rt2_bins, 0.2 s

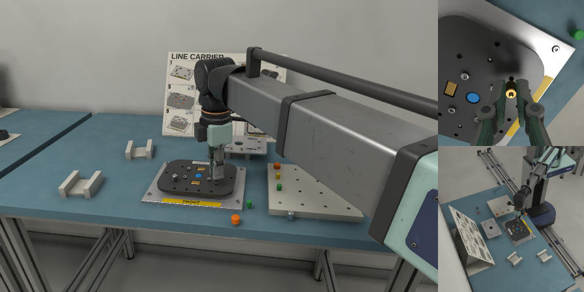R 469 -585 916, 0 0 -100, -47 88 0, 11. Base. Camera 385 -22 1279, 12 -88 -46, -99 -14 0

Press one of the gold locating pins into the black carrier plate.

0 128 128 121 128 128 128 254 128 128 128
